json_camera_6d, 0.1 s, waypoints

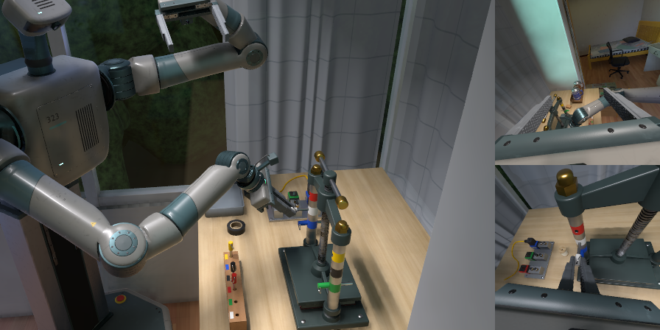R 122 130 1310, 62 50 61, 10 72 -69, 12. L -120 -306 1109, 32 78 -54, -95 24 -21, 128. Camera 1756, -1 -86 -52
{"right": {"position": [0.122, 0.130, 1.310], "rotation": [0.782, -0.483, -0.395, 0.096, 0.719, -0.689], "gripper": 0.012}, "left": {"position": [-0.120, -0.306, 1.109], "rotation": [0.034, -0.574, -0.818, -0.948, 0.241, -0.208], "gripper": 0.128}}

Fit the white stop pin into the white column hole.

{"right": {"position": [0.133, 0.128, 1.311], "rotation": [0.784, -0.486, -0.388, 0.105, 0.719, -0.687], "gripper": 0.000}, "left": {"position": [-0.120, -0.306, 1.109], "rotation": [0.033, -0.574, -0.819, -0.948, 0.242, -0.207], "gripper": 0.128}}
